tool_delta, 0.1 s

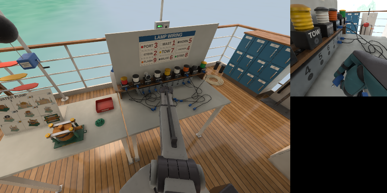R 219 754 846, -22 78 58, 94 0 35, 0, tips -4 43 116, 19 52 120, 7 32 69, -7 29 63, -17 31 56. Base. Camera 836, 0 71 71, 100 0 0

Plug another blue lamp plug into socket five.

R499544522499501500500t523537482i505468480m500500500r500500500l500500501
